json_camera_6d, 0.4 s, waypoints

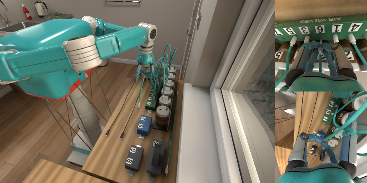R 40 -94 724, 1 74 67, 76 43 -49, 1, tips 0 -6 112, 83 0 119, 0 8 112, -75 0 122. L 133 -40 941, 37 80 47, -33 -36 87, 7, tips 0 9 122, 11 0 123, 0 -12 123, -10 0 122. Base. Camera 672, -4 -75 -66
{"right": {"position": [0.040, -0.094, 0.724], "rotation": [0.650, -0.516, 0.557, 0.760, 0.432, -0.487], "gripper": 0.001, "thumb": [0.000, -0.006, 0.112], "index": [0.083, 0.000, 0.119], "middle": [0.000, 0.008, 0.112], "ring": [-0.075, 0.000, 0.122]}, "left": {"position": [0.133, -0.040, 0.941], "rotation": [-0.870, 0.474, -0.134, -0.331, -0.360, 0.872], "gripper": 0.007, "thumb": [0.000, 0.009, 0.122], "index": [0.011, 0.000, 0.123], "middle": [0.000, -0.012, 0.123], "ring": [-0.010, 0.000, 0.122]}, "base": [0.000, 0.000, 0.000]}

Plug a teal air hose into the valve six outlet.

{"right": {"position": [0.040, -0.094, 0.724], "rotation": [0.650, -0.516, 0.557, 0.760, 0.431, -0.487], "gripper": 0.000, "thumb": [0.000, 0.002, 0.106], "index": [0.085, 0.000, 0.117], "middle": [0.000, -0.005, 0.102], "ring": [-0.075, 0.000, 0.122]}, "left": {"position": [0.133, -0.031, 0.949], "rotation": [-0.872, 0.472, -0.129, -0.325, -0.360, 0.875], "gripper": 0.000, "thumb": [0.000, -0.012, 0.108], "index": [-0.018, 0.000, 0.100], "middle": [0.000, 0.018, 0.100], "ring": [0.018, 0.000, 0.101]}, "base": [0.000, 0.000, 0.000]}
